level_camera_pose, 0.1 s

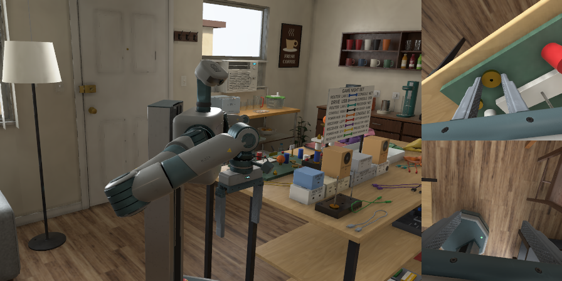R 94 477 921, 0 100 -1, -77 0 -63, 128. L 246 676 2212, 8 96 -28, 96 0 26, 40. Base. Camera 712, 1 24 97, 100 -3 0
R524619480500600499423500437128 L561669803508596472596500526040 B500500500

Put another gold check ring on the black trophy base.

R523619480500600500423500437128 L564664799508596472596500528030
